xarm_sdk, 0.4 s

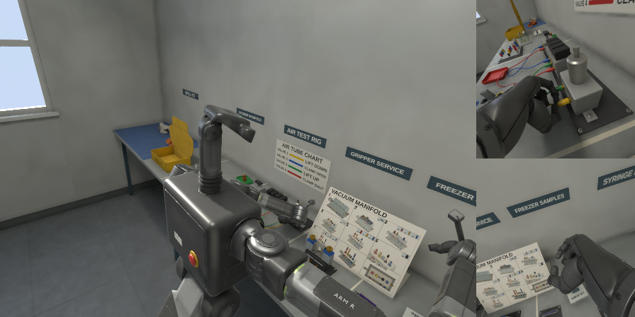R 511 -444 372, 39 67 -64, 87 -49 1, 8, tips 17 31 106, 18 64 108, 6 43 74, -10 41 66, -21 39 59. L 581 170 34, 40 8 -91, 0 -100 -9, 0, tips 16 -40 105, 23 -52 109, 6 -44 70, -10 -41 62, -21 -39 56. Base. Camera -355 -565 924, 56 72 -41, 80 -60 3
right.set_servo_cartesian([511.3, -444.3, 371.6, 179.0, -50.5, 61.2])
right.set_gripper_position(66)
right.move_thumb(17.2, 31.0, 106.2)
right.move_index(17.7, 63.6, 108.1)
right.move_middle(6.3, 43.4, 73.8)
right.move_ring(-9.7, 40.7, 66.4)
right.move_little(-21.0, 39.5, 59.4)
left.set_servo_cartesian([580.9, 169.6, 34.2, -174.4, -23.5, -2.1])
left.set_gripper_position(0)
left.move_thumb(16.1, -39.6, 105.4)
left.move_index(22.9, -51.6, 108.7)
left.move_middle(6.2, -43.6, 69.7)
left.move_ring(-9.7, -40.6, 62.4)
left.move_little(-21.0, -39.3, 56.0)
base.move(0.0, 0.0, 0.0)

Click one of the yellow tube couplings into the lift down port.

right.set_servo_cartesian([512.5, -444.9, 370.8, 179.2, -50.5, 61.1])
right.move_thumb(17.3, 30.9, 106.2)
right.move_index(17.6, 64.1, 107.9)
right.move_middle(6.3, 43.2, 73.5)
right.move_little(-20.8, 39.5, 59.5)
left.set_servo_cartesian([592.3, 167.0, 39.6, -174.6, -23.9, -2.2])
left.set_gripper_position(3)
left.move_thumb(18.2, -44.8, 103.2)
left.move_index(20.9, -43.7, 103.7)
left.move_middle(6.2, -43.5, 70.2)
left.move_ring(-9.8, -41.0, 61.9)
left.move_little(-21.0, -39.3, 57.0)
base.move(0.4, 0.1, 0.0)
